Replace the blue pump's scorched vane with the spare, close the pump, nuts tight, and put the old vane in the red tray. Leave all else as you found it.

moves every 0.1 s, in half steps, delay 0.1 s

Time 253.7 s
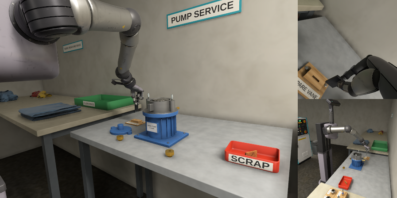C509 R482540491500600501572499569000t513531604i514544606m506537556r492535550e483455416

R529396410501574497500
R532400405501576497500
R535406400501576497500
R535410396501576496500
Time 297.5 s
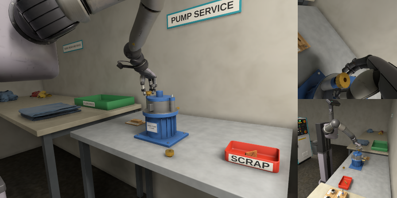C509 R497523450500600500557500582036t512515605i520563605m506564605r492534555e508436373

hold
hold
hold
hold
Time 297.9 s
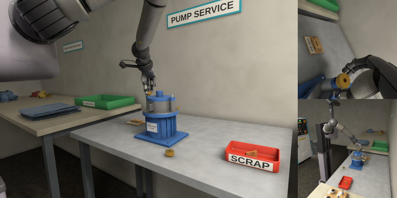C509 R497522450500600500531499595036t512515605i520563605m506564605r492534555e508434369

hold
Rt500505500i500495500m500495500
R498500501500502500500
Rt500505500i500495500m500495500
R498500501500504500500t500505500i500495500m500495500
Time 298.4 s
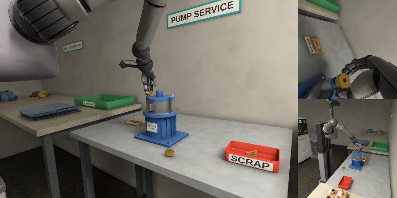C509 R497522450500600501531499595030t513518605i520560605m506560605r492534555e508435369

Ri500495500m500495500
R498498501500504500500t500501500i499499500m500499500
R498498501498506501500t501510498i499496499m499495498r500500499
R497498499500512500500t502520494i498492497m499491496r500500497
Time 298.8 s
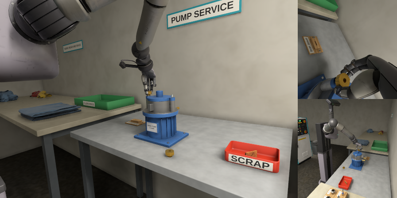C509 R497522450500600501532499595025t513520605i521557606m506558606r492534555e508435369

R497498499499534498500t502525491i498488496m499488495
R498498501499562498500e501512527
R498498501499598498500i499487496m500487495r500500498
R498498501500626500500r500500498
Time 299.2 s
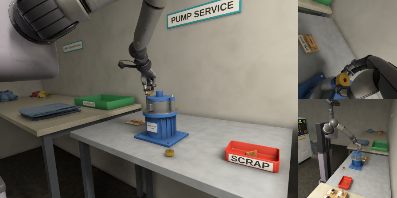C509 R497522450500600500548500588022t513522604i520556605m505557605r492534553e508435371

R498498501502646499500r500500498
R498498501501654497500
R497498499501656496500t503524492r500500498
R497496499499654498500
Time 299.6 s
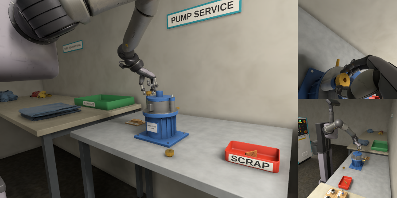C509 R497522450499600500595501530022t511522604i521555605m506557605r492534551e503437386

R495496497499654498500
R495496497499654498500t505525492i497489497r500501498e474556563
R495496497499654498500
R493496498500654500500
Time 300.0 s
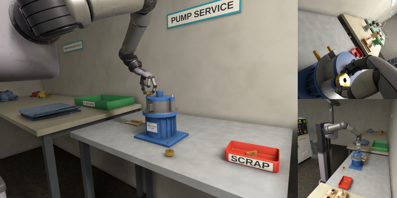C509 R498523450500600500583500444022t511522604i521555605m506557605r492534549e497443400

R495498497502654499500
R494498500502654499500t504524491i498487496r500501499
R494498500500654500500
R494498500500656500500
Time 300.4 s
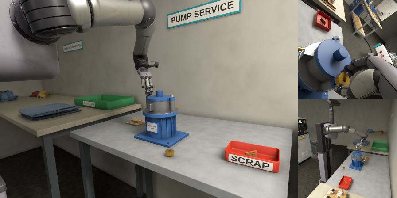C509 R497523450500600501509501400022t513522605i520556606m505557605r492535547e496452405

R496498499500656500500
R496498499500656500500
R496498499500656500500t501524492m499489496
R496498499500656500500
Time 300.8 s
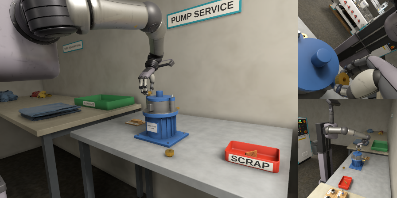C509 R497523450501600501436501423022t515522605i521556605m505556605r492536547e501457399

R496498499500656500500
R494498500501656502500
R494498500501656502500t501525491i498488496
R496498501501652502500
